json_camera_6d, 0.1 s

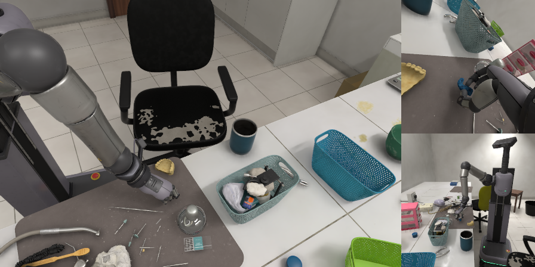R -99 178 749, 3 54 84, 92 32 -24, 6, tips 15 25 91, 15 49 92, 5 38 53, -8 36 47. Camera 703, 4 -67 -74
{"arm": {"position": [-0.099, 0.178, 0.749], "rotation": [0.402, -0.777, 0.485, 0.915, 0.322, -0.243], "gripper": 0.006, "thumb": [0.015, 0.025, 0.091], "index": [0.015, 0.049, 0.092], "middle": [0.005, 0.038, 0.053], "ring": [-0.008, 0.036, 0.047]}}

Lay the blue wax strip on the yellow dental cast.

{"arm": {"position": [-0.102, 0.150, 0.763], "rotation": [0.560, -0.707, 0.431, 0.826, 0.439, -0.352], "gripper": 0.000, "thumb": [0.015, 0.030, 0.089], "index": [0.016, 0.043, 0.089], "middle": [0.005, 0.038, 0.053], "ring": [-0.008, 0.036, 0.047]}}
